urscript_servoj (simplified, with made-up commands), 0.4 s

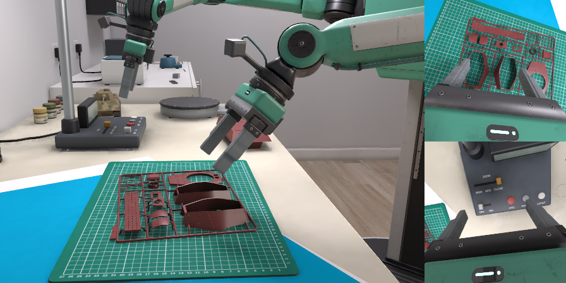R joints 111 68 -121 90 84 -72 68, 624 -554 137, 19 -18 -97, -71 -71 0, 110. L joints 84 4 -97 61 -110 44 -151, 795 -118 96, 51 -39 -77, -61 -80 0, 92. Torso joints 541. Camera 1283 297 293, -73 -63 -26, -65 76 1
right: servoj([1.9425, 1.1798, -2.1185, 1.5654, 1.4616, -1.2581, 1.1806])
right: rq_move(0)
left: servoj([1.4722, 0.0752, -1.6952, 1.0609, -1.9167, 0.7618, -2.6399])
left: rq_move(42)
set_torso([0.541])

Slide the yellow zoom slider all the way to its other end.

right: servoj([1.9420, 1.1791, -2.1183, 1.5636, 1.4624, -1.2580, 1.1794])
left: servoj([1.5233, 0.1517, -1.6698, 1.2228, -1.9475, 0.8351, -2.5585])
left: rq_move(0)
